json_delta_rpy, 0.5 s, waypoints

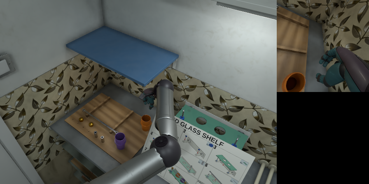R 713 151 988, 0 -1 -100, 47 88 -1, 27, tips 15 26 124, 23 68 125, 6 67 125, -10 40 65, -21 39 59. Base. Camera 24 -288 1834, 59 44 -68, 60 -80 0

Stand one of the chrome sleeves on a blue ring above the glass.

{"arm": {"position": {"x": -68.0, "y": 115.0, "z": -36.2}, "rotation": {"roll": -0.1, "pitch": -0.3, "yaw": 0.4}, "grip": 0.29, "thumb": {"thumb_x": 0.0, "thumb_y": -1.0, "thumb_z": 0.0}, "index": {"index_x": 0.0, "index_y": 0.0, "index_z": 1.0}, "middle": {"middle_x": 0.0, "middle_y": 1.0, "middle_z": 0.0}, "ring": {"ring_x": 0.0, "ring_y": 0.0, "ring_z": 1.0}, "little": {"little_x": 0.2, "little_y": -0.1, "little_z": 0.2}}, "base": {"forward": 0.0, "left": 0.1, "turn_left": 0.0}}
